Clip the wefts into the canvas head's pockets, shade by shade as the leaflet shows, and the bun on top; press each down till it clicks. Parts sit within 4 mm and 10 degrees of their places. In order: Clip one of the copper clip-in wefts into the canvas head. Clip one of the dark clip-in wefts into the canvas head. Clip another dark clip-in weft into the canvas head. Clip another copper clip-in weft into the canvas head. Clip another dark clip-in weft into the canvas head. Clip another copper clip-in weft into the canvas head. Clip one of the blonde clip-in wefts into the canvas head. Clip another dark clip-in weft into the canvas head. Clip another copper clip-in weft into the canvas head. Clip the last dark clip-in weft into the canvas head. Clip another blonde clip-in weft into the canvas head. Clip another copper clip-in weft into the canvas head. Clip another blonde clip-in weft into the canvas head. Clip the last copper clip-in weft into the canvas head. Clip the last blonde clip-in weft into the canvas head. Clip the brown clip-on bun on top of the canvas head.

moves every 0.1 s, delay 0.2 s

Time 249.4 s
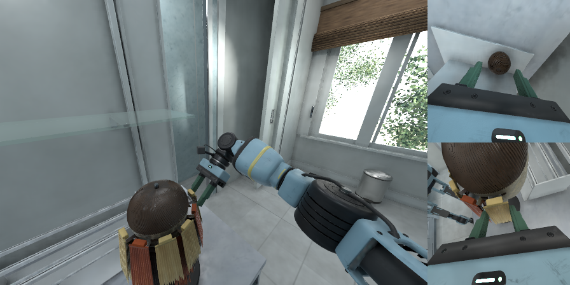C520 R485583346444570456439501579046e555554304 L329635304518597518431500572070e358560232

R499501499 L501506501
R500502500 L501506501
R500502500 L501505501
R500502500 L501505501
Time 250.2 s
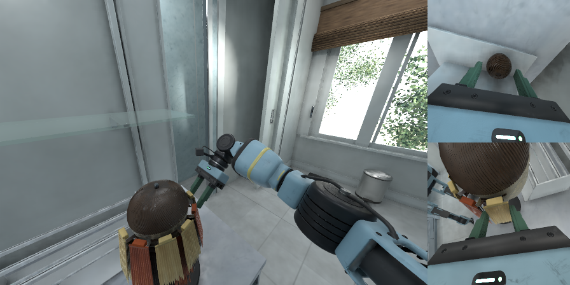C520 R485584345444570456439501579046e555555304 L330639305518597518431500572070e359562234

R500504501 L501505501
R500505501 L501505501
R500500500 L500499500
hold
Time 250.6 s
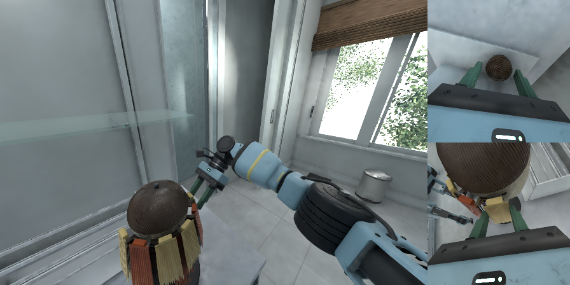C520 R484585345443570456439500579046e556556305 L330642306518597518431499572070e359563235

hold
L500501500
hold
hold
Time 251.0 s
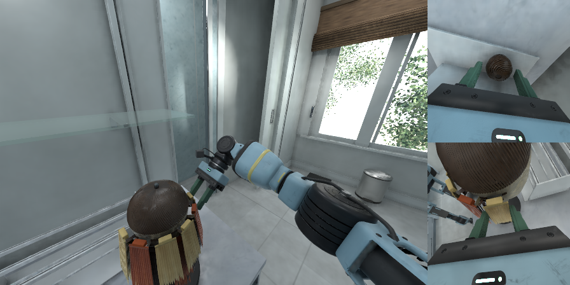C520 R485585345444570456439500579046e556556304 L330641305518597518431499572070e359562235

R500499501 L501503501
L501506501
L501507501
L501505501
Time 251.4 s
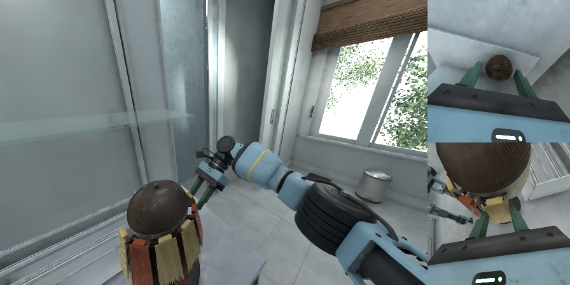C520 R485585345444570456439500579046e556556304 L330642306518597518431499572070e359563235

L500503501
hold
hold
L500500500500500500474
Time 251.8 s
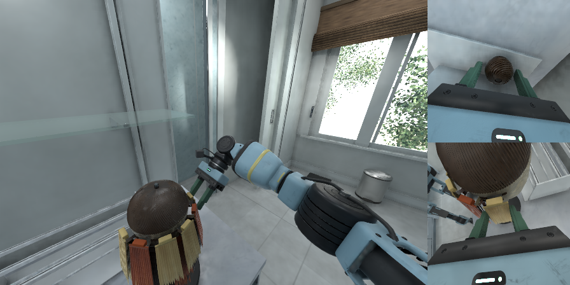C520 R485585345444570456439500579046e556556304 L330644306518597518431499572070e360564236

hold
hold
hold
hold
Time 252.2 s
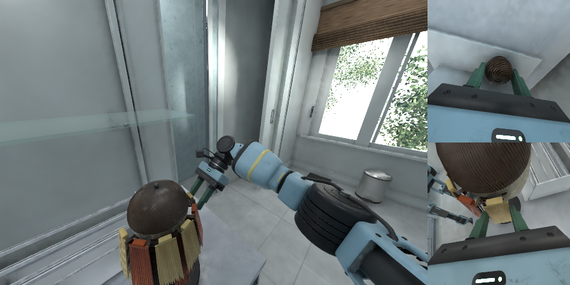C520 R485585345444570456439500579046e556556304 L330644306518597518431499572053e360564236

hold
R500500500500500500500
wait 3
R500500500500500500515 L499495500
R500500501500500500504 L498488498
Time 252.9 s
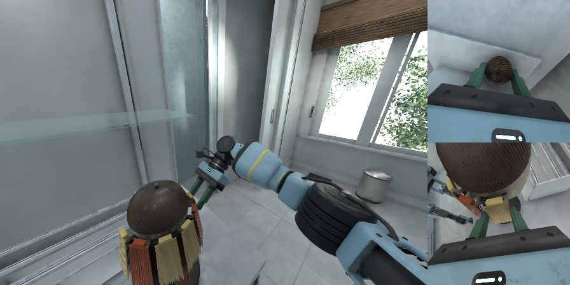C520 R485585345444570456439500579046e556556304 L330644306518597518431499572053e360564236

R503499503 L496476495
R508498505499501499500 L495465492
R516496508500502499500 L501456489501499499500
R524496510501502498500 L509452486502498498500
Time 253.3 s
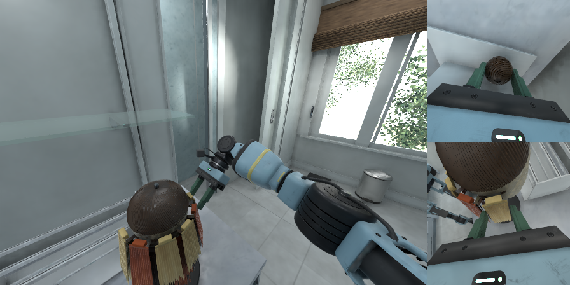C520 R486585346444570456439500579050e556555304 L329637304518597518431499572053e359562233

R532496508503504496500 L518452484502498498500
R534496505504506495503 L525454484502497497500
R532497501504507495500 L533459487503497496500
R528498498503506495500e537498497 L540464490504496495500
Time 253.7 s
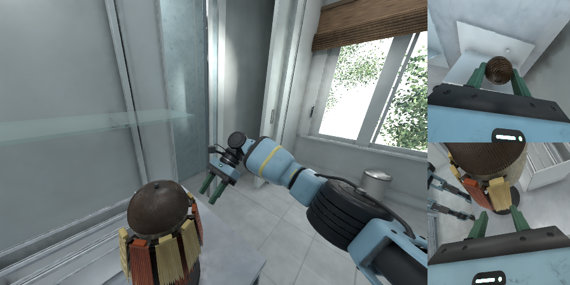C520 R497583349445574461443501582051e562554305 L334617298519596522429499570053e356555219

R521498497503505496500e530497496 L546469494504496495500
R516498497502504497500e523496496 L549473497504497495500
R511499498501503498500 L552477500504497496500
R507500499 L553479501504497496500
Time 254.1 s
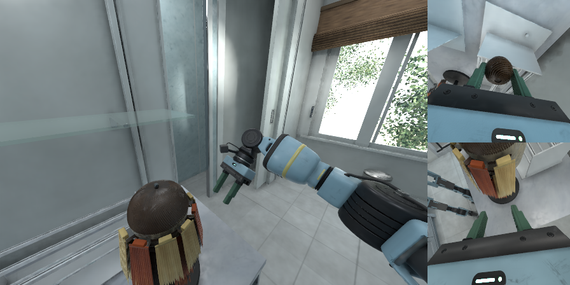C520 R507582349447579470451500587053e578554304 L352601294523593529424499565053e356553205

R502499500500500499500 L553479504504497496500e500501495
R500500500500500499500 L553479506503497496500e499502502
L551478508502498497500e499501511
L549476509501499498500
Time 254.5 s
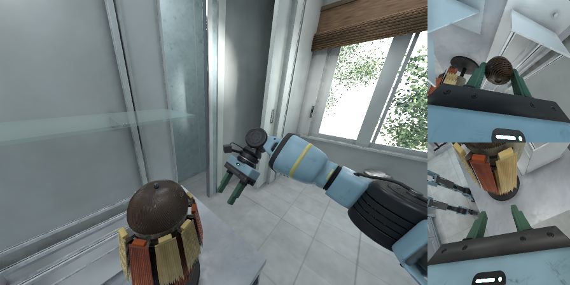C520 R510582348448580471452501588053e583553303 L375592295526590536421499561053e356552200

L548473511
L545471513500501500500
L542470514499502500500
L541468516498502501500
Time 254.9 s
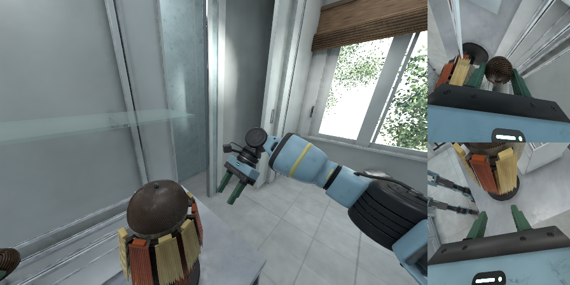C520 R510582348448580471452501588053e583553303 L396580299527589537420499560053e356551207

Re500499500 L540467517498502502500e507485550
L540467517498503502500
L540466518498503502500
L540468519497503502500
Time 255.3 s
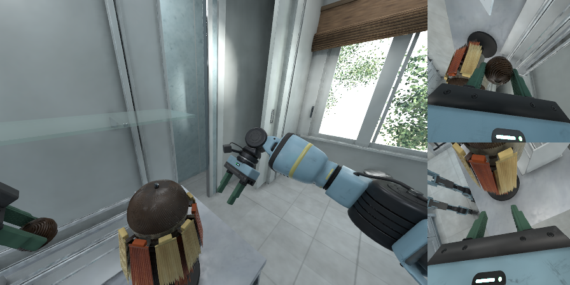C520 R510582348448580471452501588053e583553303 L414566306527590534422499563053e357548227

L540469519497503502500
L541470519497503502500e530475546
L543472520497503503500e534473543
L543476521497503503500e538476541
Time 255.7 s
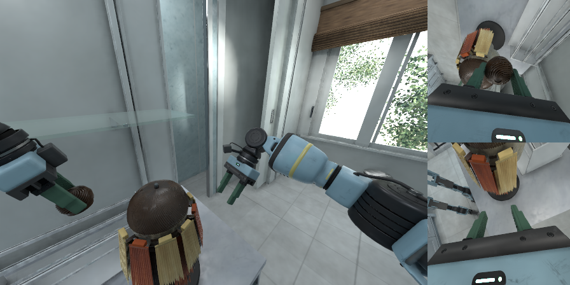C520 R510582348448580471452501588053e583553303 L431553314525592528425500566053e366539250

L543484521497503503500e540479537
L542491521497503503500e540482532
L537499518498503503500
L532507515498503502500
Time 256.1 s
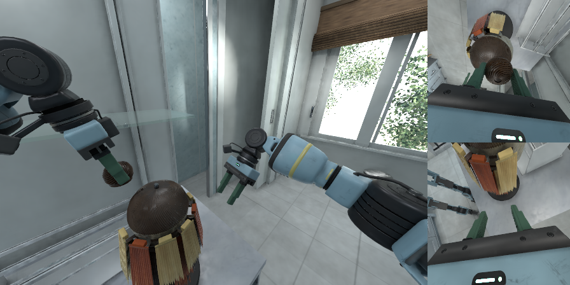C520 R510582348448580471452501588053e583553303 L450544323522595522428501570053e382528268

L522512511499502501500
L515514508499501501500
L508512504
L503509502
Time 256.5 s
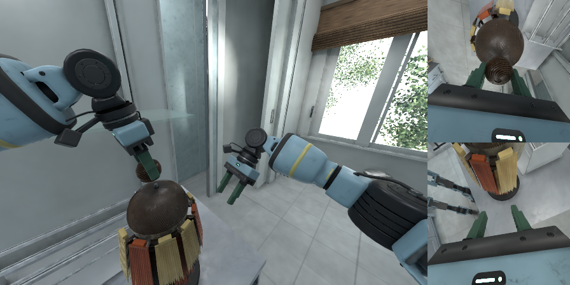C520 R510582348448580471452501588053e583553303 L462547329520596518431501572053e395526277

L500504500
hold
hold
hold
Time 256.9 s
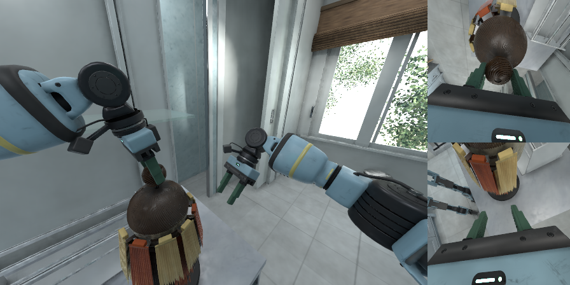C520 R510582348448580471452501588053e583553303 L464550330520596518431501572053e396527279

L500500500
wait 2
L500501500
L501503499
L501504498
L501504499
L500504500
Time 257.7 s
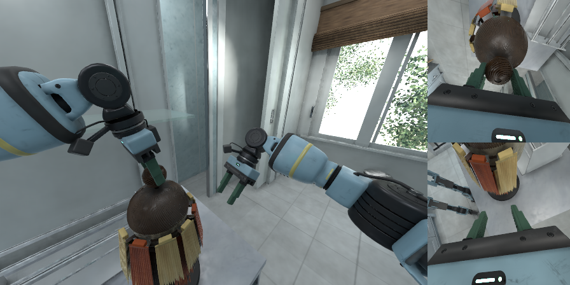C520 R510582348448580471452501588053e583553303 L464551330520596518431501572053e396528279

L500505500
L500505500
L500505500
L500505500
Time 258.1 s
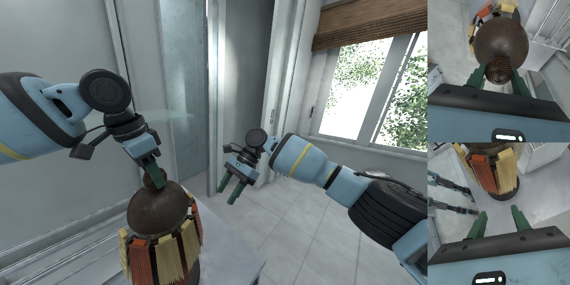C520 R510582348448580471452501588053e583553303 L464553330520596518431501572053e396529279

L500505500
L500505500
L500506500
L500506500
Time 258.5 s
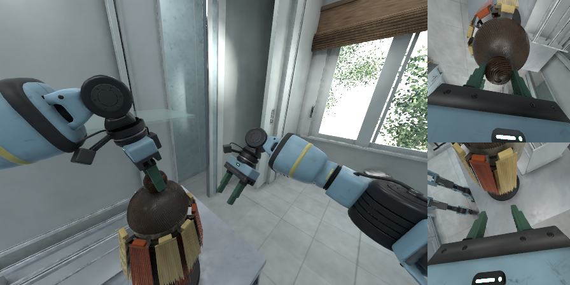C520 R510582348448580471452501588053e583553303 L464555330520596518431501572053e395530279

L500500500
hold
hold
hold
hold
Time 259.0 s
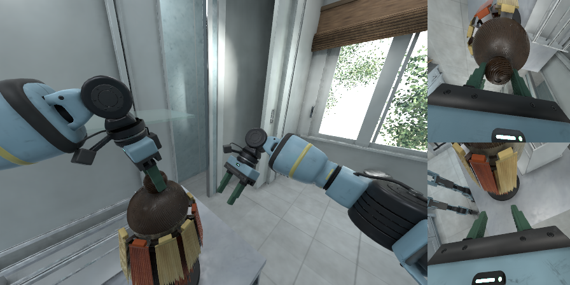C520 R510582348448580471452501588053e583553303 L464555330520596518431501572053e395530279

hold
L500500500500500500519
hold
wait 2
L500499499
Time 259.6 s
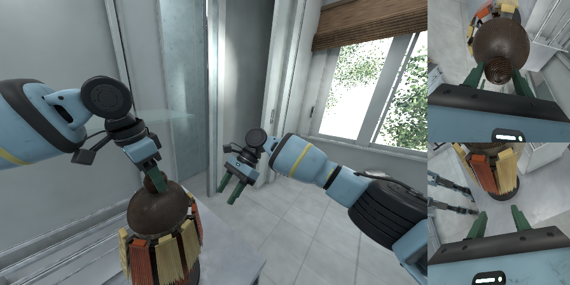C520 R510582348448580471452501588053e583553303 L464555330520596518431500572069e395530279

L499495499
L498488498
L496478496
L495470494500499500500
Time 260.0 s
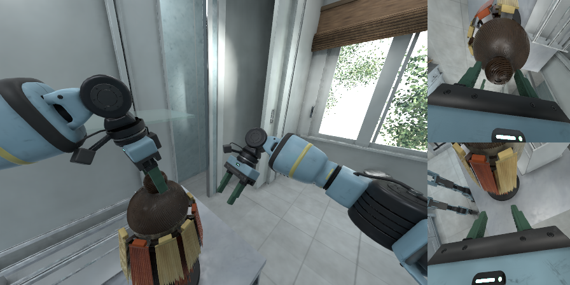C520 R510582348448580471452501588053e583553303 L464553330520596518431501572072e395529278

L497464490501497500500
L499462487502495499500
L502466485502494498500e501480491
L503472486502494498500
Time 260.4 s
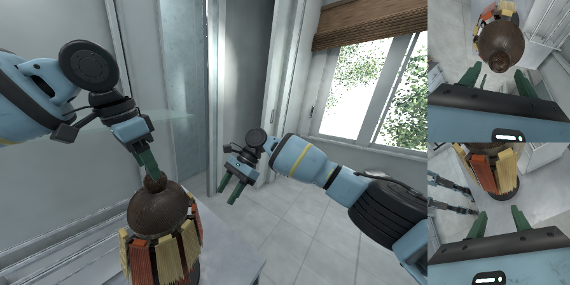C520 R510582348448580471452501588053e583553303 L462539326520596520429500570072e396522276

L503479488502494499500
L503484491502495499500
L503489494501497499500
L502493496500498499500
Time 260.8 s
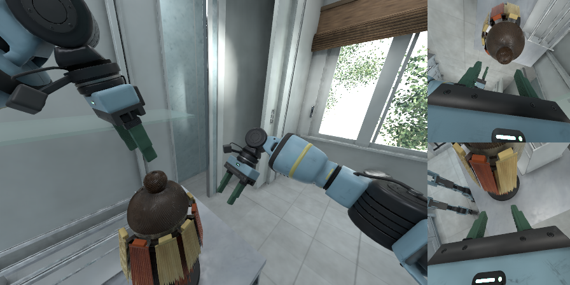C520 R510582348448580471452501588053e583553303 L464528320520595525423500564072e397516273

hold
hold
hold
hold
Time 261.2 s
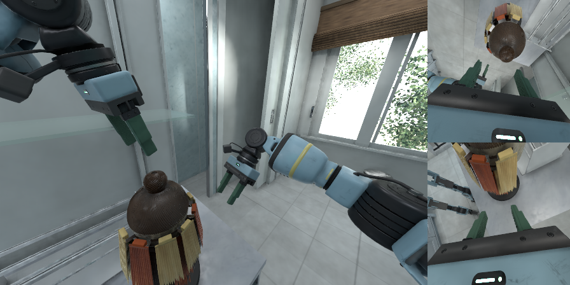C520 R510582348448580471452501588053e583553303 L464526319520594526421500562072e397515273

hold
hold
hold
hold
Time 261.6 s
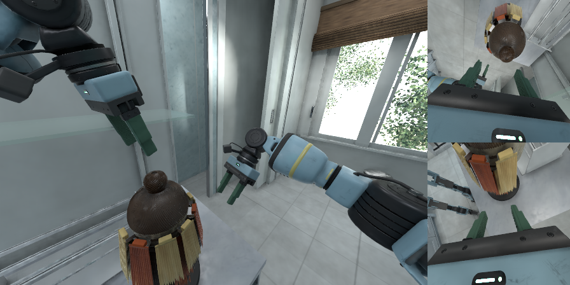C520 R510582348448580471452501588053e583553303 L464526319520594525421500562072e397515273

hold
hold
hold
hold
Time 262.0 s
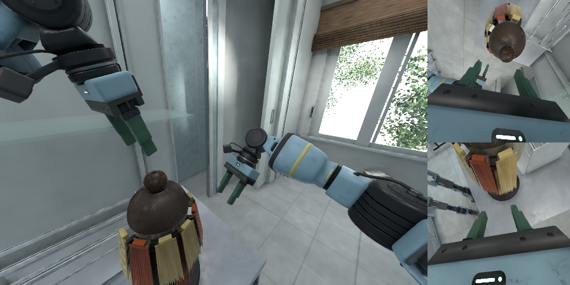C520 R510582348448580471452501588053e583553303 L464526319520595525421500562072e397515273

done
